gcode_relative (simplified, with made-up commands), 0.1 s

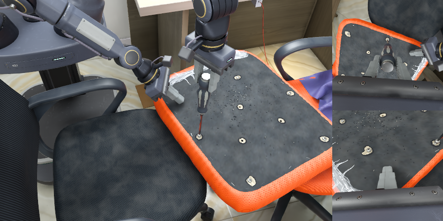R 390 410 654, 25 64 -73, 93 -36 0, 0. L 536 430 868, 0 0 -100, -86 -51 0, 35. Camera 1095 192 1470, -63 16 -76, 24 97 0

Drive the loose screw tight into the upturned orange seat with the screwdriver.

T2 G91 G1 X0.0 Y0.0 Z0.0 A0.0 B0.0 C-11.4 S25.7
